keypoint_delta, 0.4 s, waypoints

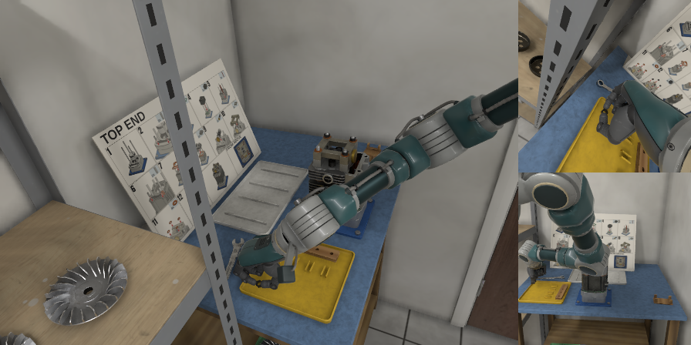R -65 622 492, -4 100 2, -94 -5 33, 2, tips 18 34 106, 18 58 108, 7 43 67, -10 41 60, -21 40 54. Base. Camera 1443, -6 57 82, 99 10 0

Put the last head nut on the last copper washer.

R523460537498500502505500481t501502499i501497499m500501499r500500500l500501500
